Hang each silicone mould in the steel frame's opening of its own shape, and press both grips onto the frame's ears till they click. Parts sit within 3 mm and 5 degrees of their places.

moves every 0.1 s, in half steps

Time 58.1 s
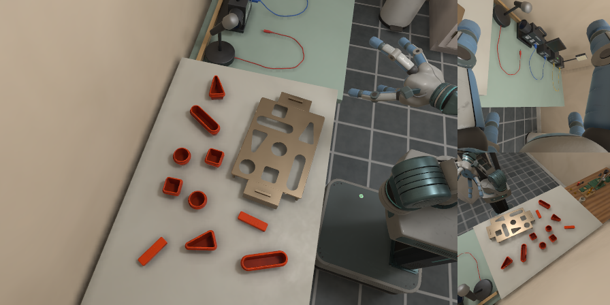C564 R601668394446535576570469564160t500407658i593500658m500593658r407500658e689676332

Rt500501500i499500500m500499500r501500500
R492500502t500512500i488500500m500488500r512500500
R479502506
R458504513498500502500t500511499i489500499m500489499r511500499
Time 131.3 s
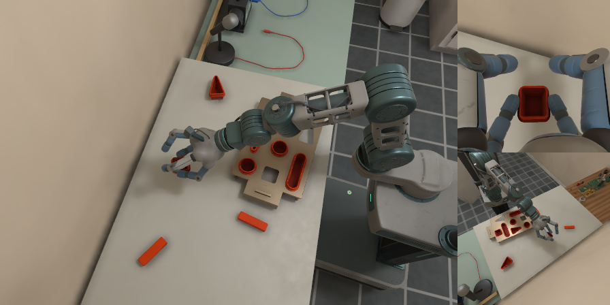C564 R467707344419557489531558575063t500459657i539500657m500541657r459500657e583639352

R577500498500462498500
R577500498500462498500
R579500498498460498500
R579500498498460498500
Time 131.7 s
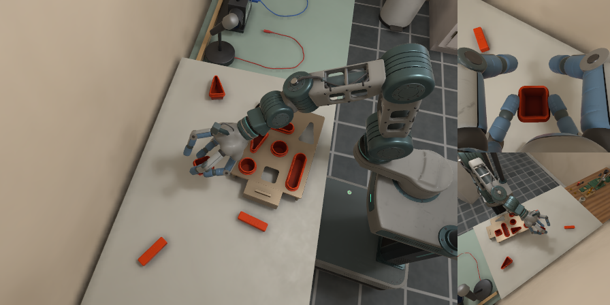C564 R484707343425557468510558581063t500459657i539500657m500541657r459500657e594636363

R579500498500460498500
R579502496500460498500e531500551
R577500498498462498500
R580502500498462498500
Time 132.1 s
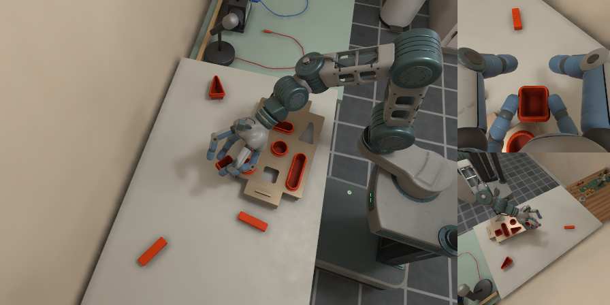C564 R501707342436558449488558581063t500459657i539500657m500541657r459500657e601635372

R579500498500460498500
R579502496500460500500
R577502498498462500500
R579504498498462498500
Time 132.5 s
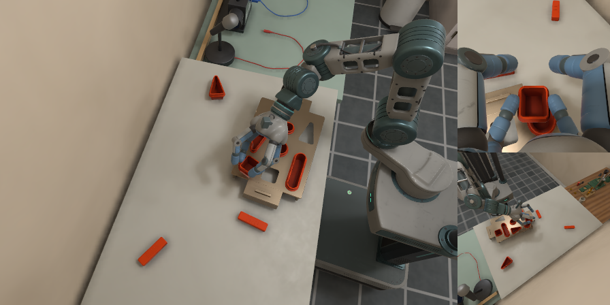C564 R518707341452558434466558575063t500459657i539500657m500541657r459500657e605636379

R577506498500462498500
R567512498500466498500
R555516499500470498500
R539520500500478498500
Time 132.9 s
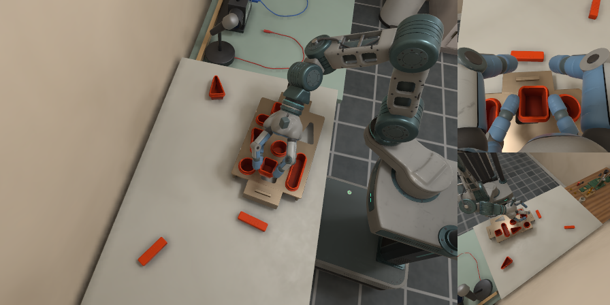C564 R530709341467558426452558566063t500459657i539500657m500541657r459500657e605637384

R524520499500488498500
R512514500500494500500
hold
hold
hold
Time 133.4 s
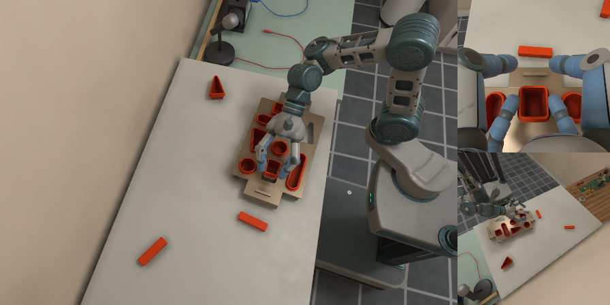C564 R534712341471558424448558563063t500459657i539500657m500541657r459500657e604637386

hold
hold
R500512498500502498500
R500524498
R500534498500502500500
